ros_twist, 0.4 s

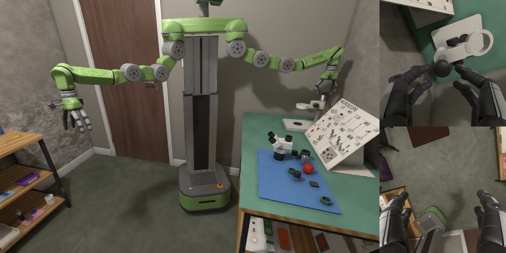R 432 -696 997, 15 2 -99, -58 -81 -10, 126, tips 18 -74 147, 18 74 147, -18 74 147, -18 -74 147. L 167 824 1026, -5 5 -100, -67 -75 0, 44, tips 19 30 147, 18 -30 147, -18 -29 146, -18 29 147. Base. Camera 1268 -224 1348, -90 9 -42, 11 99 -3

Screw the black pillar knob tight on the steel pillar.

right_twist: {linear: {x: 0.000, y: 0.000, z: 0.000}, angular: {x: 0.00, y: 0.00, z: 0.00}}
right_gripper: {position: 0.126}
right_thumb: {thumb_x: 0.000, thumb_y: 0.000, thumb_z: 0.000}
right_index: {index_x: 0.000, index_y: 0.000, index_z: 0.000}
right_middle: {middle_x: 0.000, middle_y: 0.000, middle_z: 0.000}
right_ring: {ring_x: 0.000, ring_y: 0.000, ring_z: 0.000}
left_twist: {linear: {x: -0.005, y: -0.033, z: 0.001}, angular: {x: -0.01, y: 0.00, z: 2.00}}
left_gripper: {position: 0.044}
left_thumb: {thumb_x: 0.000, thumb_y: 0.000, thumb_z: 0.000}
left_index: {index_x: 0.000, index_y: 0.000, index_z: 0.000}
left_middle: {middle_x: 0.000, middle_y: 0.000, middle_z: 0.000}
left_ring: {ring_x: 0.000, ring_y: 0.000, ring_z: 0.000}
cmd_vel: {linear: {x: 0.000, y: 0.000}, angular: {z: 0.000}}
